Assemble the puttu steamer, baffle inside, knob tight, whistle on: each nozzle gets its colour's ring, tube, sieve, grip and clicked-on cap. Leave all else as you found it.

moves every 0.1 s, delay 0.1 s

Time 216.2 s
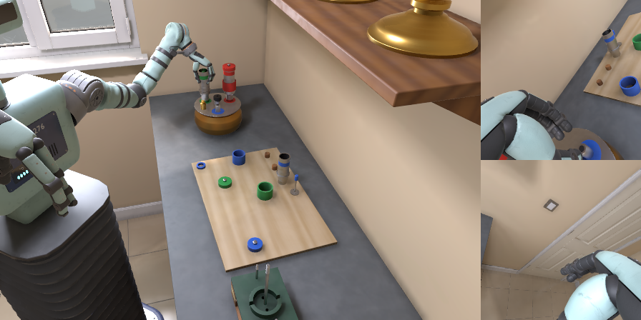C539 R443573327500600500591500458081t513490603i518589604m503590605e366575326 L467666582498599486401500511025t513479604i520442605m505442605e404665554

L513514451491500500500t500518500i500483500m500483500
L515514452491500500500e502520483
L516515453491500501500e506520481
L517515453491500501500e509520480
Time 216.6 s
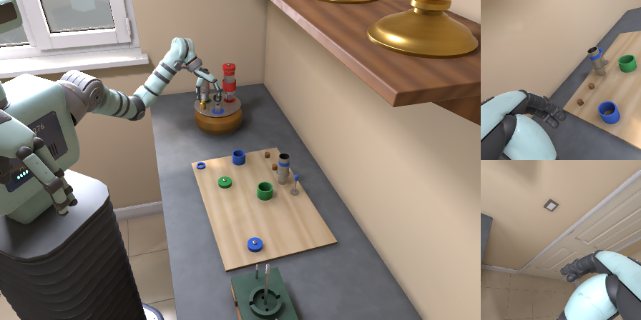C539 R443573327500600500591500458081t513490603i518589604m503590605e366575326 L473673561497597474401500511061t513498604i520423605m505423605e403675548

L519516453491500500500i500499500e511520478
L520516455491500500500e513518475
L521515456492500500500e515516473
L522516457492500500500e516516471
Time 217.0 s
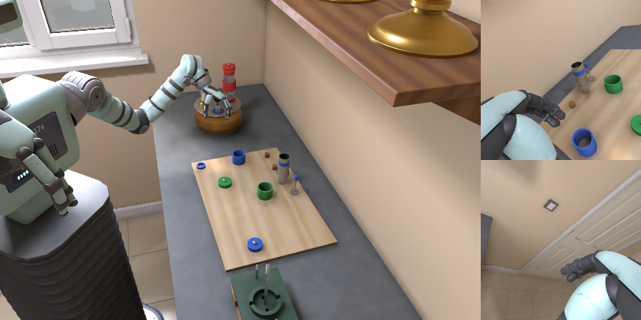C539 R444573327500600500591500458081t513490603i518589604m503590605e366575326 L482681540496593462401500511064t513499604i520422605m505422605e407683538

L523516458492500501500e518515469
L525516458492499501500e519512467
L526517459492499500500e519510465
L527518461492500500500e519508465
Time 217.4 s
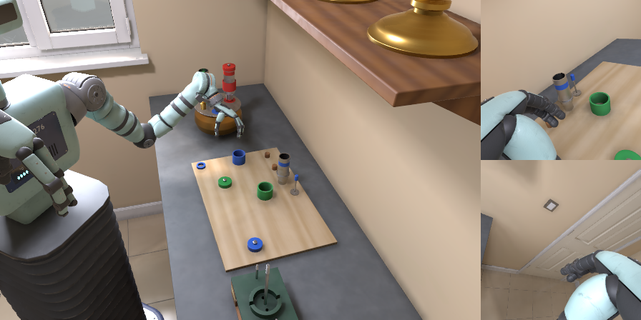C539 R444573327500600500591500458081t513490603i518589604m503590605e366575326 L493689521495587451401500510064t513499604i520422605m505422605e415689525

L529517462493500500500e520505466
L530517463493499500500e520501468
L531517464493499500500e519498470
L531518467493500500500e520495474
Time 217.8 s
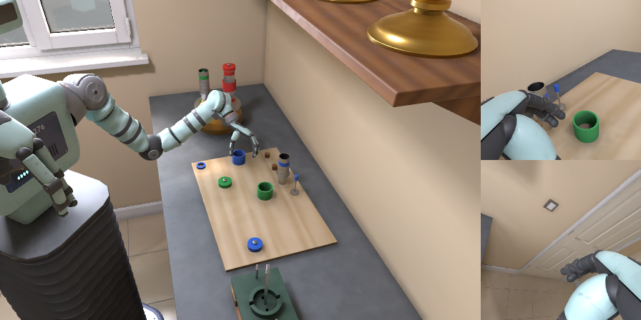C539 R444573327500600500591500458081t513490603i518589604m503590605e366575326 L507697504494581441401500510064t513499604i520422605m505422605e424691510

L530518470494500500500e519493478
L528516474495499500500e518492482
L524514479495499500500
L517512487
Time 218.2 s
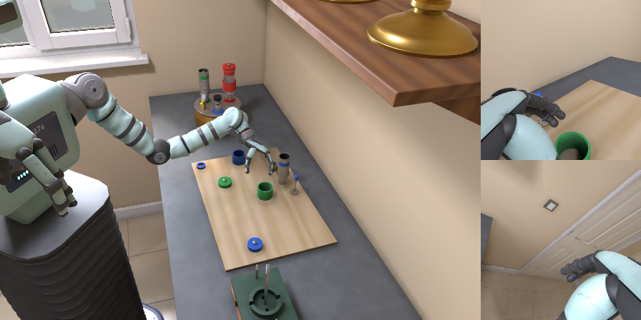C539 R444573327500600500591500458081t513490603i518589604m503590605e365575325 L520705491493575434401500510064t513499604i520422605m505422605e432688500

L510508493498499500500
L504503498
L500500500
hold
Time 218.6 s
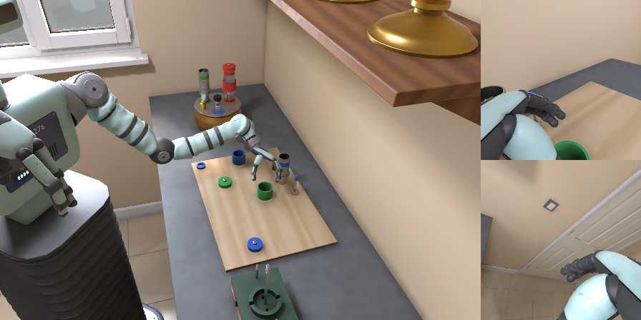C539 R443573327500600500591500458081t513490603i518589604m503590605e365575325 L524709487493573432400500510064t513499604i520422605m505422605e436686498

hold
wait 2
L499498501
hold
L499499501
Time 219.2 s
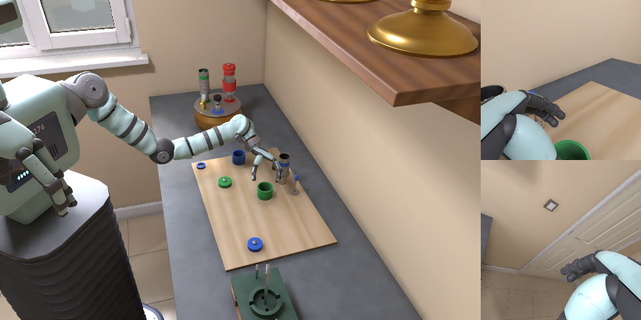C539 R444573327500600500591500458081t513490603i518589604m503590605e365575325 L524709488493573432400500510064t513499604i520422605m505422605e436686498

hold
hold
hold
L499502500
L499508500
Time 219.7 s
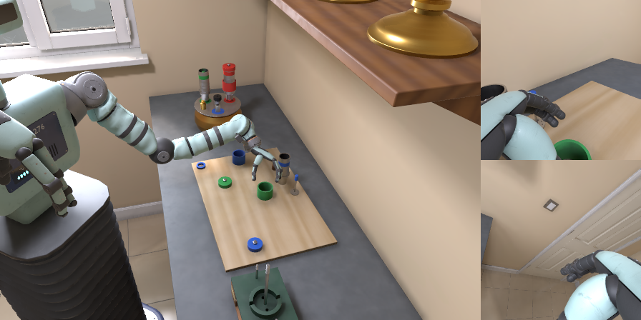C539 R443573327500600500591500458081t513490603i518589604m503590605e365575325 L524709488493573432400500510064t513499604i520422605m505422605e436686498

L499515500
L499520500t500496500i500504500m500503500
L499516500t500494500i500506500m500505500
L499510500t500494500i500506500m500505500
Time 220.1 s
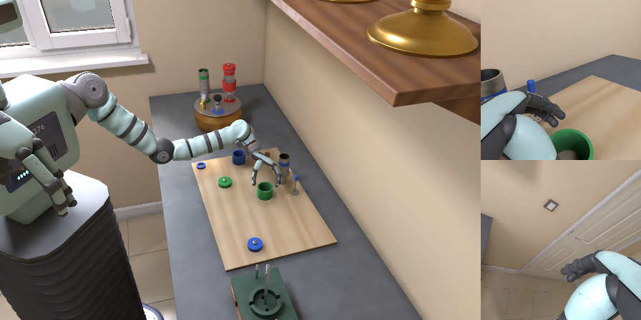C539 R443573327500600500591500458081t513490603i518589604m503590605e365575325 L524716488493573432400500510063t513499604i520423605m505423605e435686498

L499504500t500494500i500506500m500505500
Lt500495500i500506500m500505500
Lt500499500i500501500m500505500
Lt500498500i500501500m501500500
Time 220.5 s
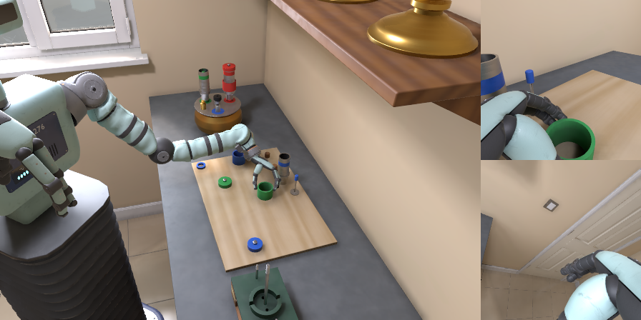C539 R443573327500600500591500458081t513490603i518589604m503590605e365575325 L525719488493573432400500510051t513493604i520429605m505429605e435686498

Lt500493500i500503500m500501500
Lt500488500i500505500m500503500
Lt500487499i500506500m500505499
L499492500t500489499i499506500
L499483500t500489499i499507500m500506499
L498470501t501489499
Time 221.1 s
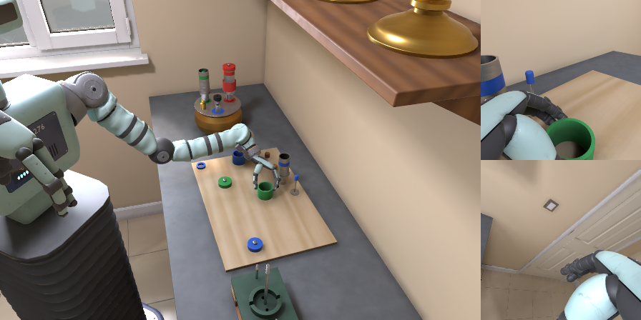C539 R444573327500600500591500458081t513490603i518589604m503590605e365575325 L525718488493573432400500510049t513492604i520430605m506429605e435686498

L496459504500499500500e502499499
L492455513500497500500e501499503
L488455522500496500500e498499510
L484458530500495500500
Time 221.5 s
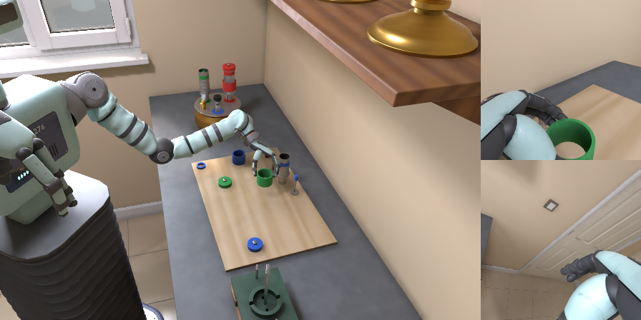C539 R444573327500600500591500458081t513490603i518589604m503590605e365575326 L523702490495573432400500507049t513492604i520430605m505430605e435686499

L481462536499494500500
L479466539499493500500
L478469541500492500500
L478472542500492500500e491497525
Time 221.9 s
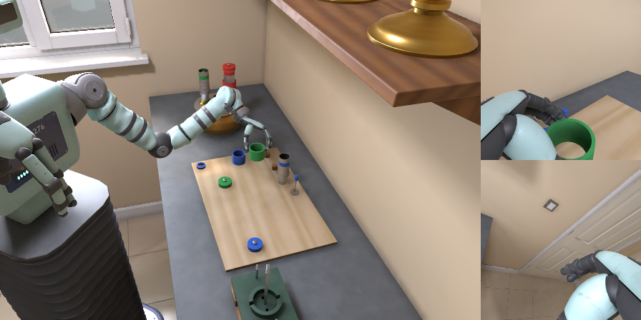C539 R443573327500600500591500458081t513490603i518589604m503590605e365575325 L516686505502573432400500498049t513492604i520430605m505430605e432686508

L478474543500492500500e491496525
L477475543500492500500e489494528
L476476543500492500500e488493529
L476477544500492500500e487492529
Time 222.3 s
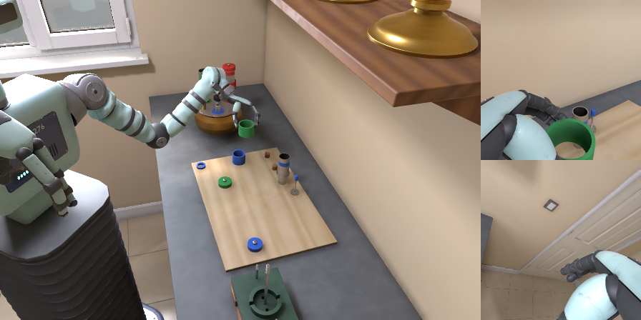C539 R444573327500600500591500458081t513490603i518589604m503590605e366575325 L507675524511573433401500484049t513492604i520430605m505430605e427685520

L476478544499491500500e487491528
L476479545500491500500e486489526
L476480545500491500500e486488525
L476481544500491500500e486487524
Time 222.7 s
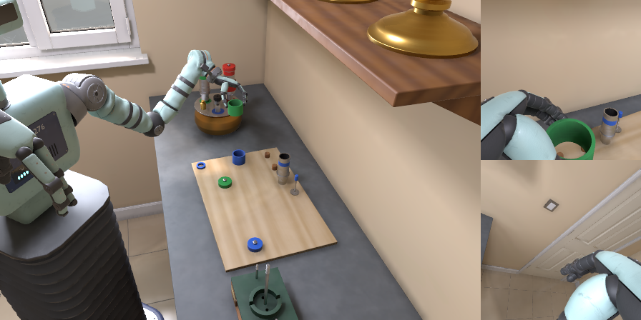C539 R444573327500600500591500458081t513490603i518589604m503590605e366575326 L497665544520573435404500471049t513492604i520430605m505430605e421681533

L476482544500491500500e487487522
L475483545500491500500e488486521
L475485546501491500500e488485520
L475486545501491500500e489484518
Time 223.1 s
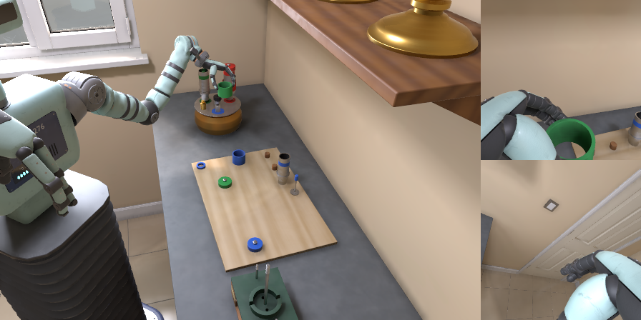C539 R444573327500600500591500458081t513490603i518589604m503590605e366575326 L487658565529573438409500458049t513492604i520430605m505430605e415675543

L475486545500490500500e491484517
L475488546500490500500t502488499e492483516
L475490546501490500500e493482515
L475492546501491501500e494481513
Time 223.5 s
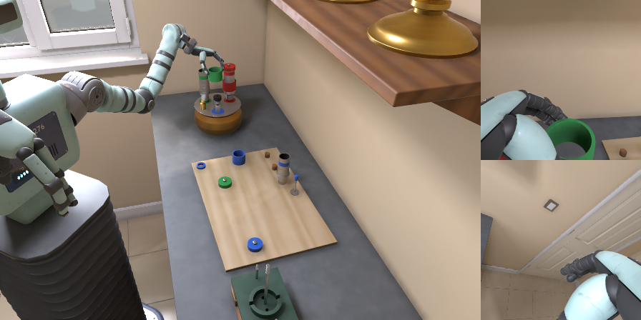C539 R444573327500600500591500458081t513490603i518589604m503590605e366576326 L477653586537572442416500446049t513492604i520430605m505430605e411667551

L475496544501491501500e494481513
L478500539501491500500e494485510
L482504532501493500500e495489506
L488509521501495501500
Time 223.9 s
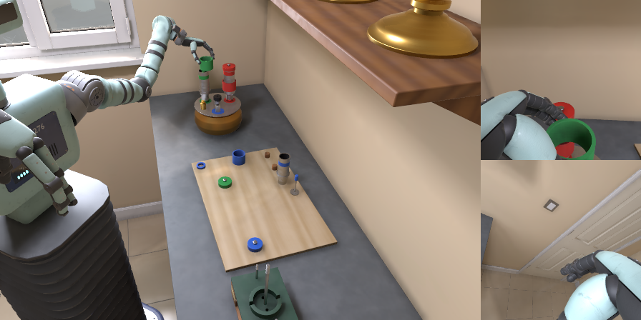C539 R443573327500600500591500458081t513490603i518589604m503590605e366575326 L467651605545573448424500435049t514492604i520430605m505430605e408659556

L493511511
L497506504
L499501500500499500500
L499499499
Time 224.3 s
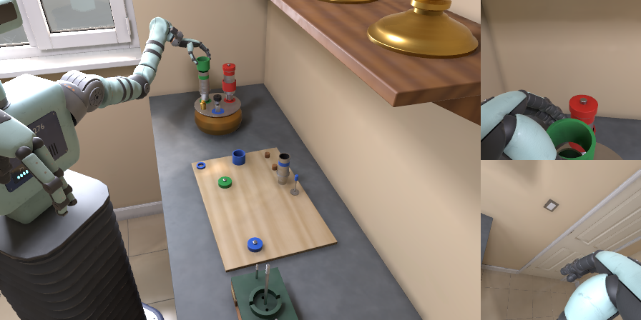C539 R443573327500600500591500458081t513490603i518589604m503590605e366575325 L464655612546573450427500432049t514492604i520430605m505430605e407658557

hold
hold
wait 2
L498498498
Lt500488499
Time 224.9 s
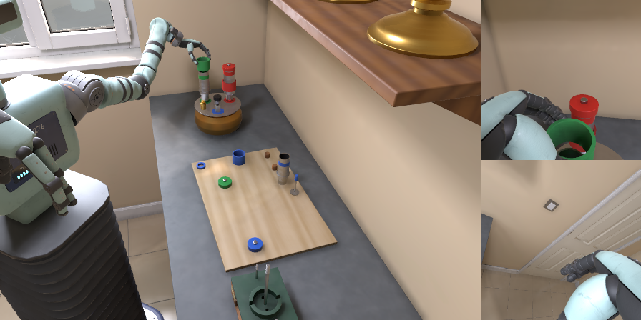C539 R443573327500600500591500458081t513490603i518589604m503590605e366575325 L464655612547573450427500432049t514492604i520430605m505430605e407658557

L499498499
hold
hold
L495499498502500495500
L492501497504500490500
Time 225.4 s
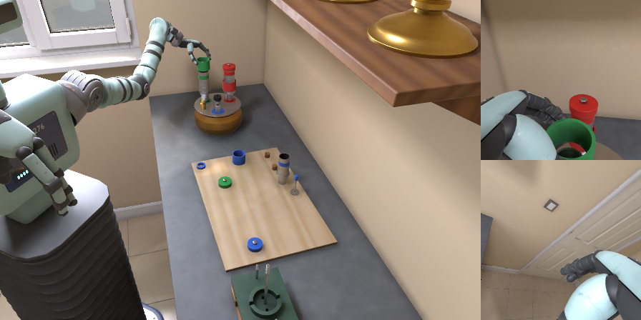C539 R443573327500600500591500458081t513490603i518589604m503590605e366575325 L463655612547573450427501432049t514492604i520430605m505430605e407658557

L492502497504500489500
L493503497504500491500
L499502500
L505501502
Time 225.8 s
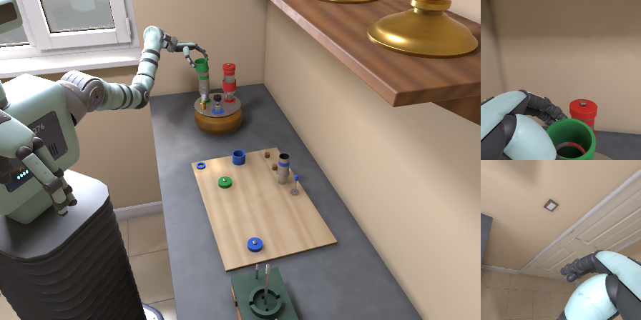C539 R443573327500600500591500458081t513490603i518589604m503590605e366575325 L461657611558568455428515432049t514492604i520430605m505430605e406665553

L505501502498501503500
L503502501497500506500
L501502500497500508500
L499502499497500507500
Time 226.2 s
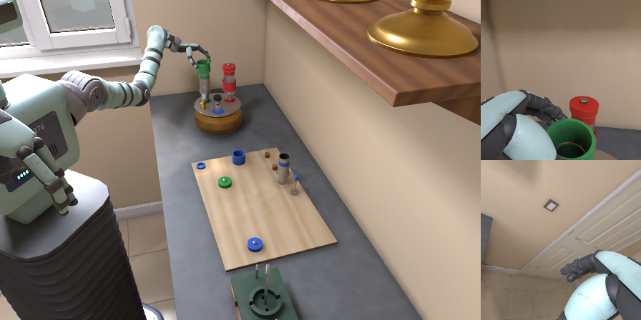C539 R444573327500600500591500458081t513490603i518589604m503590605e366575326 L463659612553570452427509432049t514492604i520430605m505430605e407663554

L499502499498500505500
L499502499499500504500
L498501499
hold
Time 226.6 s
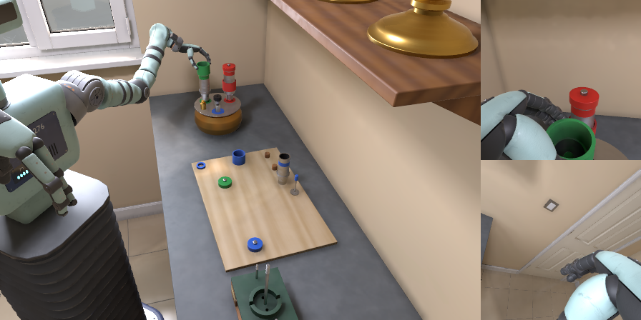C539 R443573327500600500591500458081t513490603i518589604m503590605e366575325 L463660612547573450427501432049t514492604i520430605m505430605e407661556

hold
hold
L499509500
L499521500e503509494
L499525499e503511493
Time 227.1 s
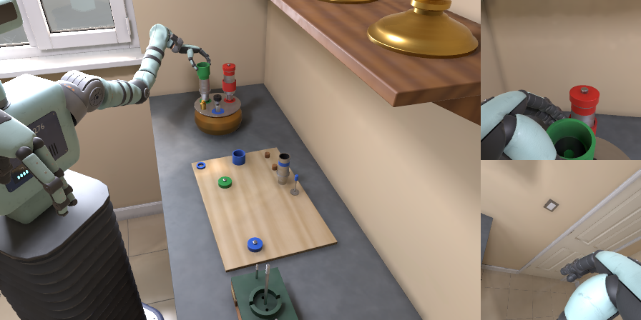C539 R443573327500600500591500458081t513490603i518589604m503590605e366575325 L463663612548573450427501432049t514492604i520430605m505430605e406662555

L499525499e501511493
L499525499
L499524499
L498516499
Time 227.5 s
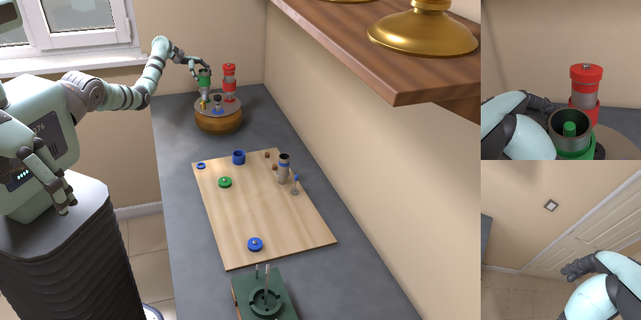C539 R444573327500600500591500458081t513490603i518589604m503590605e366575325 L463675612548573450427501432049t514492604i520430605m505430605e407667552

L498507499t499491500i500505500m500504500
Lt500497500i500502500m500501500
Lt500501500i500499500m500499500
Lm500499500
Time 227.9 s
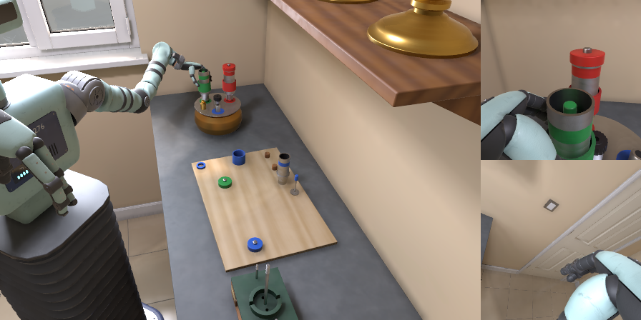C539 R443573327500600500591500458081t513490603i518589604m503590605e366575325 L463680612548573450427501432051t513493605i520430605m505429605e407669551

Lt500502500i500498500m500498500
Lt500502500i500497500m500497500
Lt500506500i500494500m500494500
hold
hold
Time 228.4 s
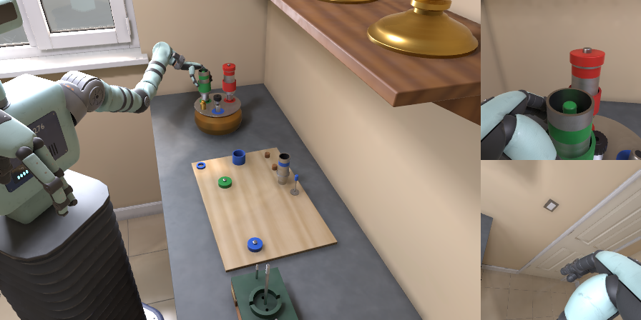C539 R443573327500600500591500458081t513490603i518589604m503590605e366575325 L463680612548573450427501432058t513496605i520425606m506425605e407669551

hold
hold
hold
L499492500
L499484500
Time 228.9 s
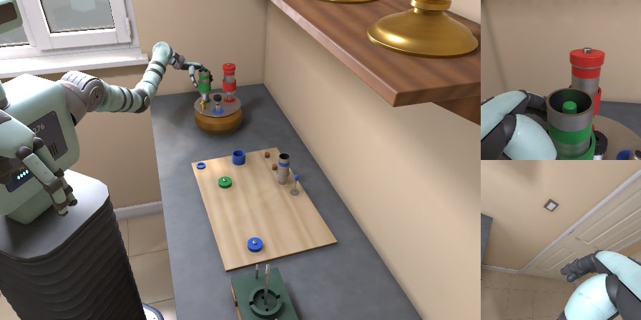C539 R443573327500600500591500458081t513490603i518589604m503590605e366575326 L463679612548573450427501432064t513499605i520422605m506422605e407669551

L499472499
L499462498
L500460493501500501500e503489506
L502466486502501502500e505496501
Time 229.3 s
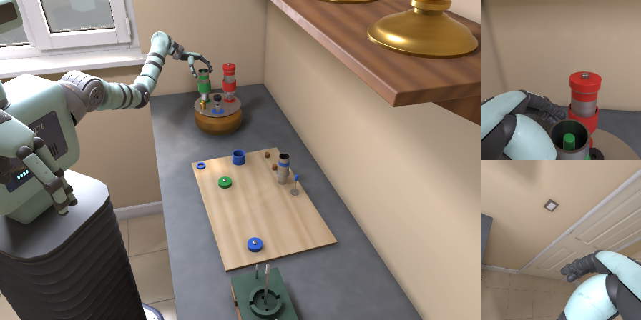C539 R443573327500600500591500458081t513490603i518589604m503590605e366575325 L463667611547573451427501432065t513500604i520422605m506422605e406665554

L506478471504503503500
L509491458506504504500t499498500i500502500m500502500
L510502452507505505500t500495500
L511509450508505505500t500498500e499527479
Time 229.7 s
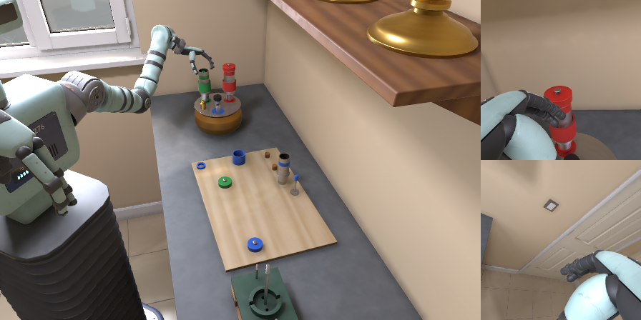C539 R443573327500600500591500458081t513490603i518589604m503590605e366576326 L467660598541579455424502435063t513499604i520423605m506423605e407669551

L511512450508505505500e500526476
L511515450507505505500e498524477
L511517451506505505500e498523477
L510519452507505505500e499522476
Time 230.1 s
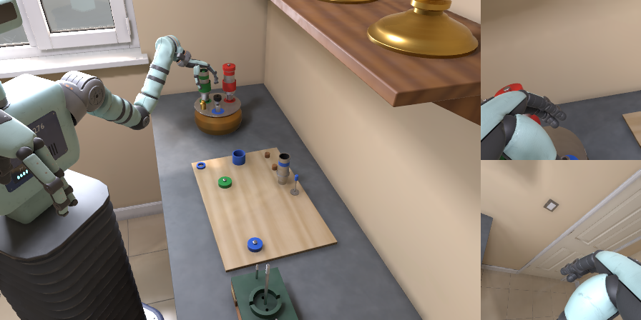C539 R444573327500600500591500458081t513490603i518589604m503590605e366575325 L472666576532588464420504440060t513497605i520424605m505424605e407680541

L510520452507505505500e499520474
L510520452507505505500e500518473
L510521453507505505500e500517472
L510522454506505505500e500516471
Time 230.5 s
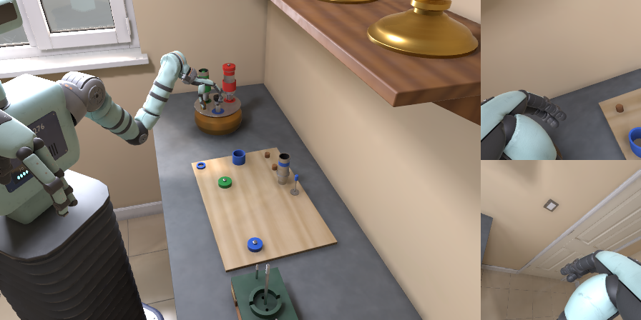C539 R444573327500600500591500458081t513490603i518589604m503590605e366575326 L476676555522594473416504446060t513497605i520424605m505424605e407689529

L510523455506505505500e500515470
L510523455507504505500
L510524455507504504500
L509524456507504504500
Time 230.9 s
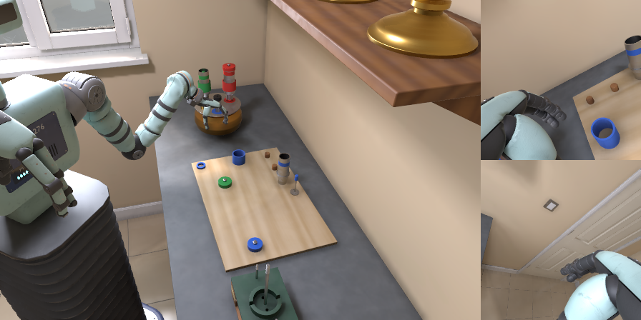C539 R444573327500600500591500458081t513490603i518589604m503590605e366575326 L481687535514597482413503451060t513497605i520424605m505424605e406696516

L509525456507504505500
L509526457506504505500
L509527459506504504500e492502497
L508526462506504504500e493501503
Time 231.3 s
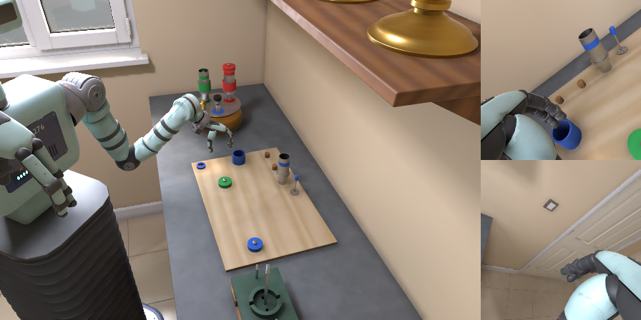C539 R443573327500600500591500458081t513490603i518589604m503590605e366575326 L485699516506600492410502457060t513497605i520424605m505424605e404700506

L506525469505503503500e497501497
L505523475503502503500e498501494
L503518483502502502500
L502513491
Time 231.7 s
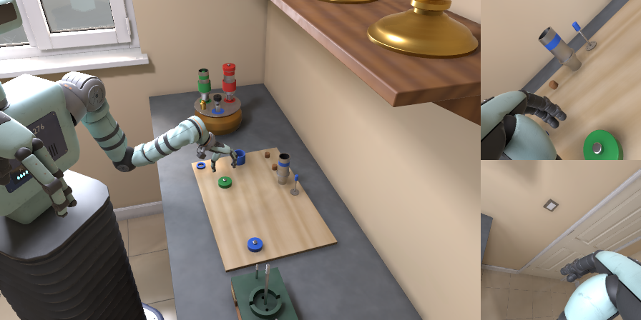C539 R443573327500600500591500458081t513490603i518589604m503590605e366575326 L488710503500600500408500461060t513497605i520424605m505424605e402700505

L500506497
L499500500
hold
hold
hold
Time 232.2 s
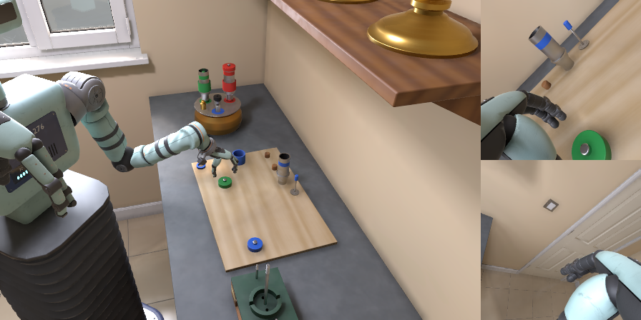C539 R443573327500600500591500458081t513490603i518589604m503590605e366575325 L489713502500600500408500462060t513497605i520424605m505424605e401700505

hold
L500499501
hold
hold
L499498501
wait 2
L499504500
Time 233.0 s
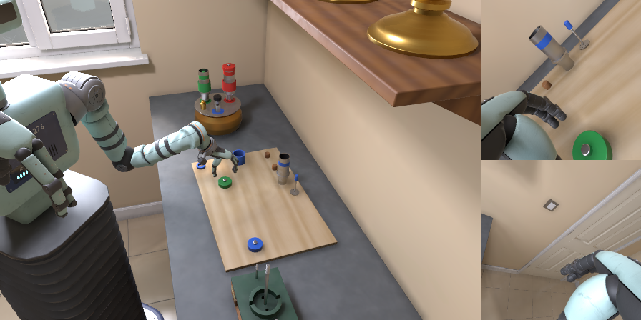C539 R443573327500600500591500458081t513490603i518589604m503590605e366575325 L489713502500600500408500462060t513497605i520424605m505424605e401700505

L499510501
L499517501
L498522500t500497500i500502500m500503500
L498519500t500495500i500504500m500505500
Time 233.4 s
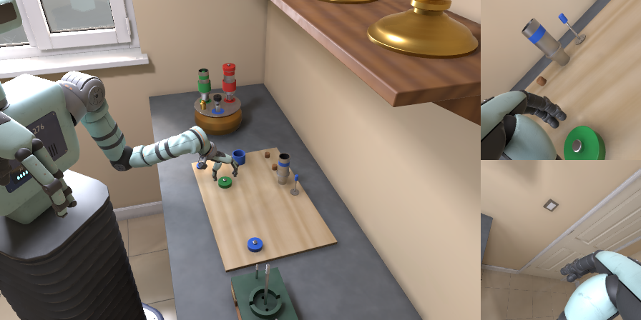C539 R443573327500600500591500458081t513490603i518589604m503590605e366575325 L489719502500600500408500462060t513497605i520424605m505424605e399700506

L499513501i500504500m500505500
L499506501t500495500i500505500m500505500
L499501500500500500500t500496500i500505500m500505500
Lt500496500i500505500m500505500
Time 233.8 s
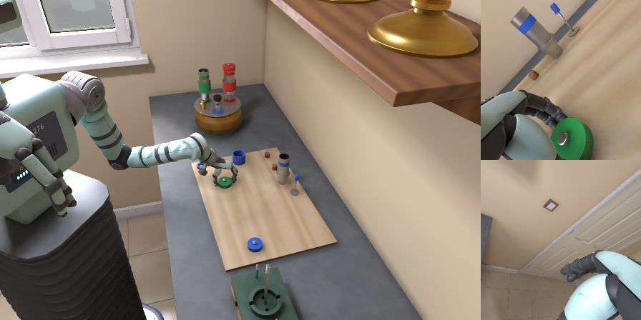C539 R443573327500600500591500458081t513490603i518589604m503590605e366575325 L488725502500600500408500462049t513492605i520430605m505430605e397700507

L499498500t499500500i500505500m500505500
L499497500t500498500i500501500m500501500
L499492501t500492499i499502499m500502499
L499486503t501485499i499504500m500504499
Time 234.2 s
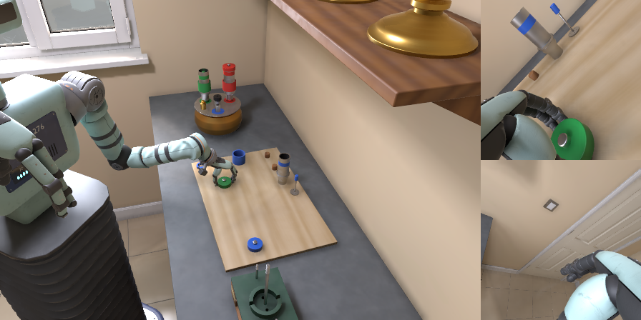C539 R443573327500600500591500458081t513490603i518589604m503590605e366575325 L488724502500600500408500462047t513492605i520432606m505433606e397700507

L497478513500501500500t501485498i499506499m500506498
L494471524500502500500t501485498i500508499m500508498e503497514
L491468533500503500500
L490466538500504500500
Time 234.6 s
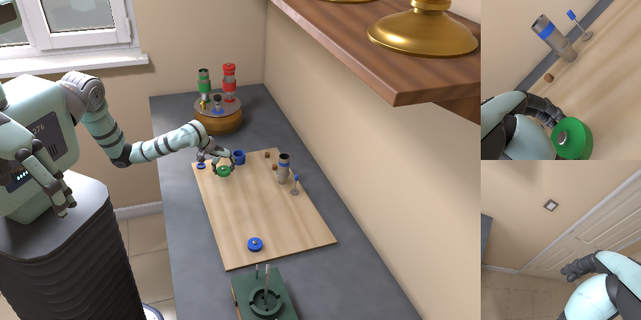C539 R443573326500600500591500458081t513490603i518589604m503590605e366575325 L487714509500600500407500464044t513489604i520432605m505433605e398700510

L491466540500504500500
L491468541500503500500
L490469541501503500500
L490469541501504500500
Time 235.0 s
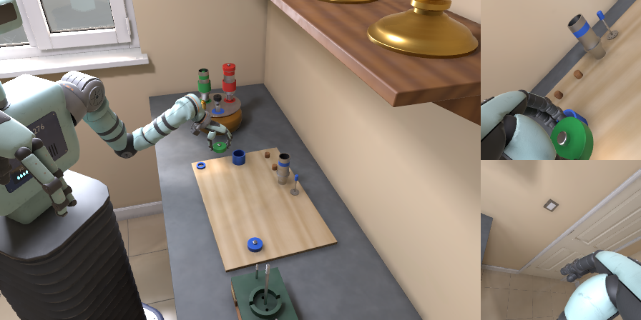C539 R443573327500600500591500458081t513490603i518589604m503590605e366575326 L483700527500600500405500469044t513489604i521432605m506433605e399696519

L490469541500504500500
L489470541500503500500
L489470542500503500500
L489470542500504500500
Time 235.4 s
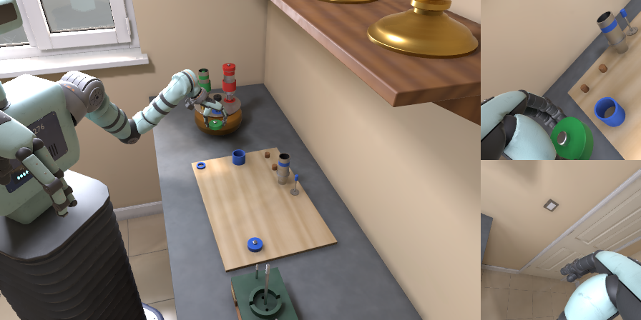C539 R443573327500600500591500458081t513490603i518589604m503590605e366575326 L479687545500600500403500474044t513489604i521432605m506433605e400690532

L489471542500504500500
L489472542501503500500
L490472543501503500500e503478521
L489472543501504500500e505477519
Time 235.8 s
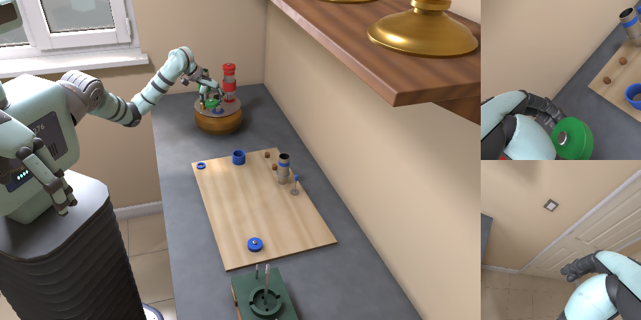C539 R444573327500600500591500458081t513490603i518589604m503590605e366575326 L475675565500600500402500480044t513489604i521432605m506433605e399680544

L489473543500504500500e504476518
L489474544500503500500e505475517
L488476544501503500500e506474516
L488477545501504500500e507472515
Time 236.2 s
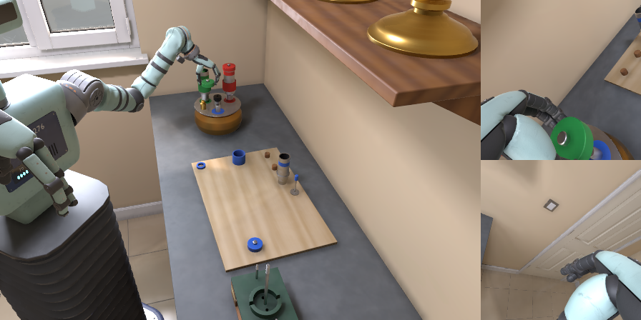C539 R444573327500600500591500458081t513490603i518589604m503590605e366575326 L470664584500600499401500486044t513489604i521432605m506433605e401669553

L488480545501504500500e509471513
L488485544501503500500e510472511
L489494539502503500500e509478507
L491502531502502500500
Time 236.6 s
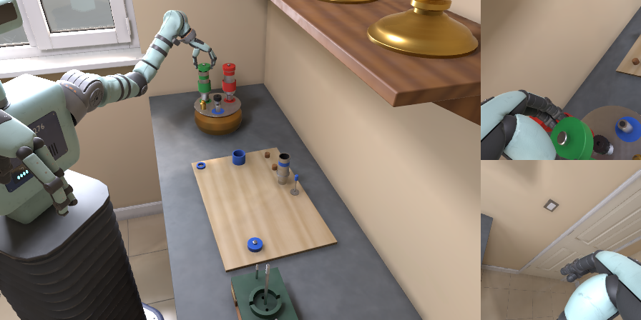C539 R443573327500600500591500458081t513490603i518589604m503590605e366575326 L466657604500600499400500493044t513489604i521432605m506433605e405656559

L494508519501501501500
L497510509
L498506503501500500500
L498502500
